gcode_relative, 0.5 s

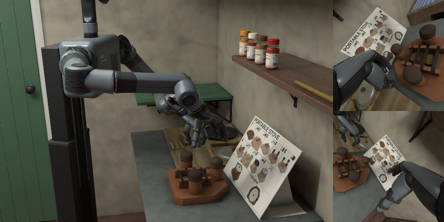R 630 -292 315, 0 0 -100, 58 81 0, 96, tips 17 -13 122, 29 106 123, 6 107 125, -18 107 121. L 508 43 160, 0 1 -100, -98 19 0, 32, tips 16 -23 124, 26 -71 125, 6 -71 125, -13 -41 66. Base. Camera 888 -1569 845, -29 91 -31, 96 29 -3

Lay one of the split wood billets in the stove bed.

T2 G91 G1 X34.4 Y65.8 Z-22.3 A-0.4 B0.1 C19.1 S21.4
T2 M100 (thumb) 1.3 -9.0 -1.3
T2 M100 (index) -0.5 3.6 -0.8
T2 M100 (middle) 0.0 2.4 -1.0
T2 M100 (ring) 0.1 0.0 -1.5
